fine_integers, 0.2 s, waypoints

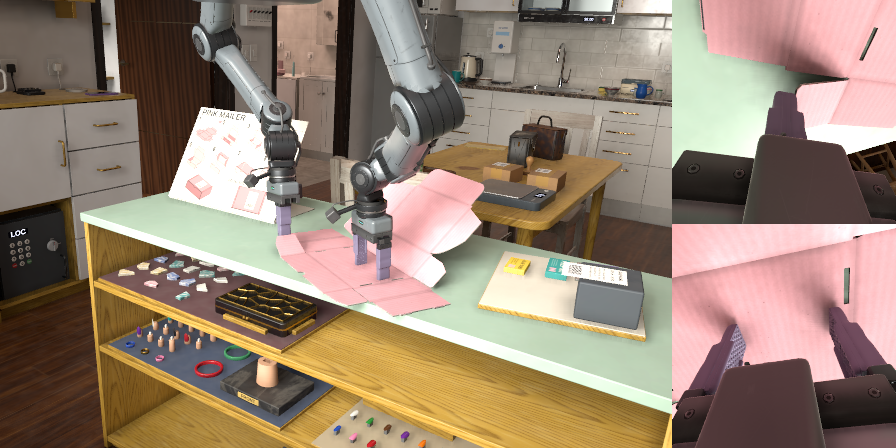R 267 -32 16, 8 0 -100, -2 -100 0, 85. L 162 206 39, 0 -13 -99, -2 -99 13, 0. Base. Camera -425 -1088 509, 47 83 -30, 88 -48 4
26736,-3237,1556,31381,-288,1209,8482,16188,20595,3852,30092,-265,-4,0,0,0,0

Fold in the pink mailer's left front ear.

26669,-3115,403,31436,-299,1394,8494,16093,18847,5499,28304,-238,-100,9,5,-15,-4
